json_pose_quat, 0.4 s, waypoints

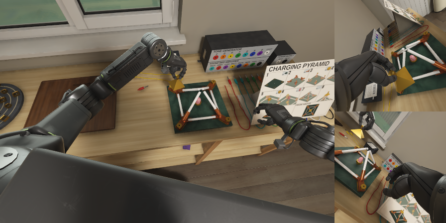R 453 -279 193, 31 14 -94, 86 39 34, 20, tips 12 23 104, 20 56 105, 6 55 105, -8 34 56, -18 33 50. L 580 64 206, 0 0 -100, -60 80 0, 9, tips 12 -27 104, 21 -47 105, 6 -51 105, -8 -36 47, -18 -35 43. Base. Head 12 60. Camera 119 13 694, 49 11 -87, 21 -98 0
{"right": {"position": [0.453, -0.279, 0.193], "rotation": [0.092, 0.533, 0.829, 0.145], "gripper": 0.020, "thumb": [0.012, 0.023, 0.104], "index": [0.020, 0.056, 0.105], "middle": [0.006, 0.055, 0.105], "ring": [-0.008, 0.034, 0.056], "little": [-0.018, 0.033, 0.050]}, "left": {"position": [0.580, 0.064, 0.206], "rotation": [0.002, -0.317, 0.949, 0.001], "gripper": 0.009, "thumb": [0.012, -0.027, 0.104], "index": [0.021, -0.047, 0.105], "middle": [0.006, -0.051, 0.105], "ring": [-0.008, -0.036, 0.047], "little": [-0.018, -0.035, 0.043]}, "base": [0.000, 0.000, 0.000], "head": [0.211, 1.047]}

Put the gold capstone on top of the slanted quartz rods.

{"right": {"thumb": [0.012, 0.022, 0.105], "index": [0.020, 0.056, 0.106]}, "left": {"position": [0.580, -0.040, 0.215], "rotation": [0.001, -0.186, 0.983, 0.000], "gripper": 0.000, "thumb": [0.015, -0.043, 0.099], "index": [0.018, -0.038, 0.102], "middle": [0.005, -0.042, 0.101], "little": [-0.018, -0.034, 0.043]}}
